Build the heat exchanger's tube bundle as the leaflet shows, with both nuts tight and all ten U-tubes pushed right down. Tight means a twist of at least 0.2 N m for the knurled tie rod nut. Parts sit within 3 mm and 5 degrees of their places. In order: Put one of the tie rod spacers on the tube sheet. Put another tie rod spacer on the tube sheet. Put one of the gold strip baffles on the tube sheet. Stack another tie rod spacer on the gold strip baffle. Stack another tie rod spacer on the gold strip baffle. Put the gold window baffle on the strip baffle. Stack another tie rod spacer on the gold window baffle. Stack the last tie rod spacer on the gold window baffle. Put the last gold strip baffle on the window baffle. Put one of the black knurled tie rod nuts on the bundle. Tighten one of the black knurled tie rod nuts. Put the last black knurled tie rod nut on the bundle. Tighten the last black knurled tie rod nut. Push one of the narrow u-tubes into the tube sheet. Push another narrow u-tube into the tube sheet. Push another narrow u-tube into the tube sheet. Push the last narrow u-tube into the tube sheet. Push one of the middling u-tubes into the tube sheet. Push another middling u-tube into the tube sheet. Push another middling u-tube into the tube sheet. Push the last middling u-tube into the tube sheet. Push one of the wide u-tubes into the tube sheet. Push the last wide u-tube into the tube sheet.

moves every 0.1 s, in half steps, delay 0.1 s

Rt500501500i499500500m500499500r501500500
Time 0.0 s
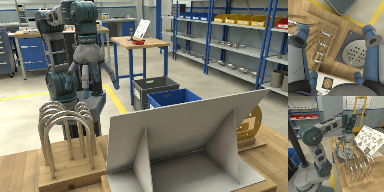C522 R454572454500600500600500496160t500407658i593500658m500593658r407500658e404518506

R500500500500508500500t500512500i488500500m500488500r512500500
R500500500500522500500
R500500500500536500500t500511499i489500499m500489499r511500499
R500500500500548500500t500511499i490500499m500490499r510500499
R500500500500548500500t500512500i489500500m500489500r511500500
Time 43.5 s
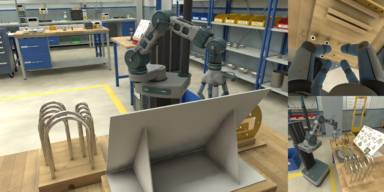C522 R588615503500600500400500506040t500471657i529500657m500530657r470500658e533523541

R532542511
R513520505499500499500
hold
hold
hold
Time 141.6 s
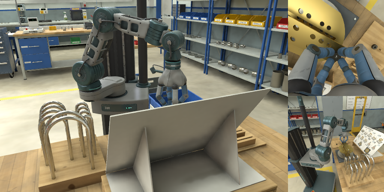C522 R531599463500600500600500498019t500482657i519500657m500520657r481500657e468516494

R501500499500620500500
R501500499500622500500e499506501
R500500497500622500500
R500500497499622499500
R500500497500622500500
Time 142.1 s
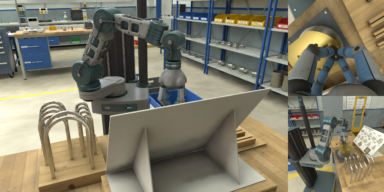C522 R531599463499600500532500405019t500482657i519500657m500520657r481500657e468516494

R499500499500622500500
R497500497499622499500
R497500497499622499500e499506501
R497500497500622500500i483501491m501481490r519501490
R497500497500622500500
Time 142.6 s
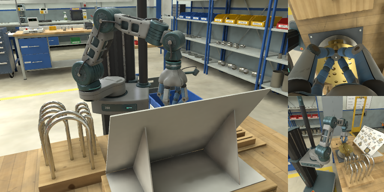C522 R531599463500600500437500422019t500482657i519500657m500520657r481500657e468516494

R499500499500622500500
R497500500500622500500
R497500500500594500500
R497500500500546500500
Ri483501491m501481490r518501490
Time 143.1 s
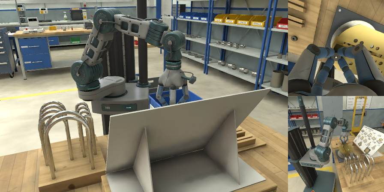C522 R531599463500600500402500519019t500482657i519500657m500520657r481500657e468517494

Ri483501491m501481490r518501490
R497500500500500500500i483501491m501481490r519501490
Ri483501492m501481490r519501491
Ri483501492m501481490r518501491
Rt500510495i487501494m501486493r514501493
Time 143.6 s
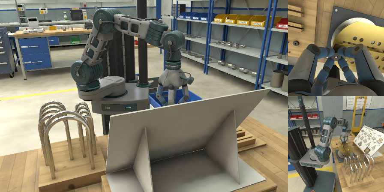C522 R531599463500600500402500521019t500481657i519500657m500520657r480500657e468516494

R497498500t500504499i496500498m500495498r505500498
R497496500500490500500t500499500i501500500m500501500r499500500
R499496501500450500500t500497500i503500500m500503500r497500500
R499496501500408500500t500496499i504500499m500504499r496500499
R500498500500386500500e499502501
R500500500500382500500i502500500m500502500
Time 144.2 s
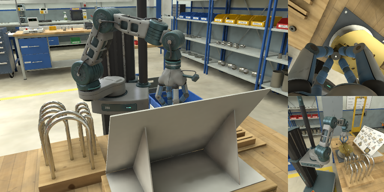C522 R531598463500600500403500476027t500477657i523500657m500523657r477500657e468516494

R500500500500384500500t500498501m500501501
R500500500500384500500i502500501m500501501r499500501
R500500500500382500500
R500498500500382500500t500499500m500501500
R500500500500382500500e499502501
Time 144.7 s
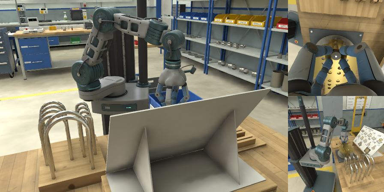C522 R531598463500600500475500403031t500475658i525500657m500525657r475500657e468516494

R500500500500384500500
R500500500500384500500
R501500499500382500500
R500500500500382500500
R499500501500382500500
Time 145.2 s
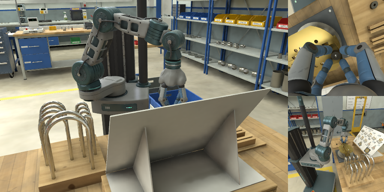C522 R531598463500600500581500441033t500474657i525500657m500526657r474500658e468515494

R500500500499384501500
R500500500499384501500e504506502
R500500500500382500500
R499500501500382500500
R500500500500384500500
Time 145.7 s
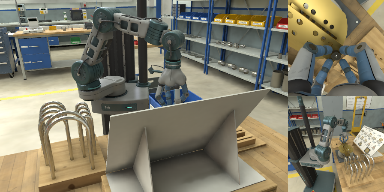C522 R531598463500600500590500544033t500474657i525500657m500526657r474500658e468515494

R501500499500384500500
R500500500500382500500
R500500500500382500500
R500500500500384500500
R500502500500392500500e499502501
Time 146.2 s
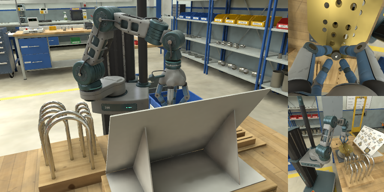C522 R531598463500600501515499599033t500474657i525500657m500526657r474500658e468515493

R499502501499430499500
hold
R500500500500496500500
hold
hold
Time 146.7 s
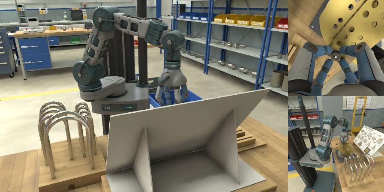C522 R531599463500600500473500596033t500474657i525500657m500526657r474500658e468515493

hold
Rt500505500i495500500m500495500r505500500
hold
R499500501t500505500i495500500m500495500r505500500
Rt500505500i495500500m500495500r505500500
Rt500501500i498500500m500495500r501500500
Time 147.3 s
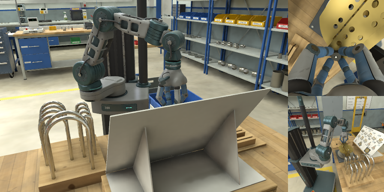C522 R531599463500600500474500596022t500479658i521500658m500521658r479500658e468515493

Rt500503498i496500498m500496498r505500497
Rt500508496i489500494m500489494r513500494
Rt500513493i482500490m500482490r520500489
Rt500513494i481500490m500481490r521500490
hold
R500498500499508501500t500512494
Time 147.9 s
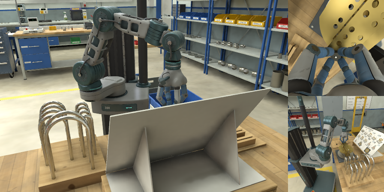C522 R531599463500600500474500596020t500481657i519500657m500519657r480500657e468515493

R500500500499548501500
R499500501500590500500
R499500501500612500500
R500500500500616500500
R500500500500616500500e497508503
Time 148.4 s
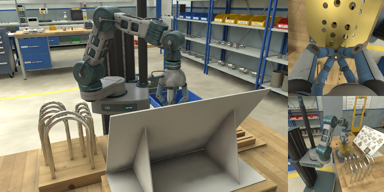C522 R531599463500600500547500588020t500481657i519500657m500519657r481500658e468515494

R500500500500616500500
R499500501500616500500
R500500500500616500500
R500500500500616500500
R499500499501618501500
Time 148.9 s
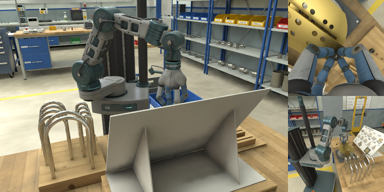C522 R531599463500600499600500501020t500481657i519500657m500519657r481500658e468515494

R499500499503616500500
R497500500501616499500
R499500501500616500500e497508503
R500500500500618500500
R499500501500618500500
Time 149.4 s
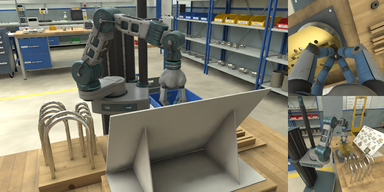C522 R531599463500600500548500413020t500481657i519500657m500519657r481500658e468516494

R497500500501616499500
R499500499501616499500
R499500501500616500500
R499500501500616500500
R499500501499618499500
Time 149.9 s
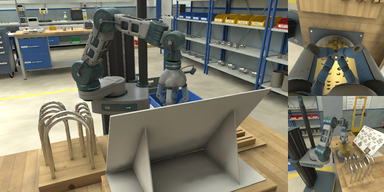C522 R531599463499600500447500415020t500481657i520500657m500519657r481500658e468516494

R497500500499618499500e497506503
R500500500500618500500
R500502500500618500500
R499500499500610500500
R499500499499572499500
